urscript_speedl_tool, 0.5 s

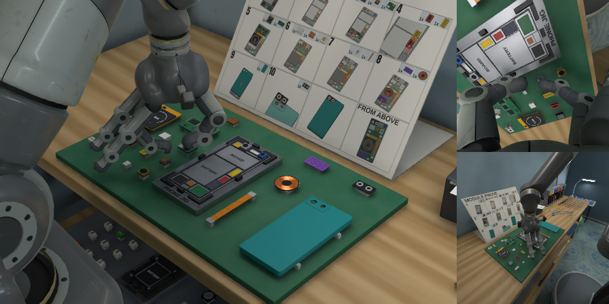R -96 637 973, 0 100 0, -97 0 -26, 16, tips 0 -21 157, 30 125 157, 0 19 160, -30 125 157. Base. Camera 692, -1 55 83, 100 2 0

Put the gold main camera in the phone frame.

speedl(in_tool([0.006, 0.094, 0.005, 0.02, 0.00, -0.90]), a=5)
rq_move(228)
set_thumb([0.000, 0.000, 0.000])
set_index([0.000, 0.000, 0.000])
set_middle([0.000, 0.000, 0.000])
set_ring([0.000, 0.000, 0.000])
set_base([0.000, 0.000, 0.000])
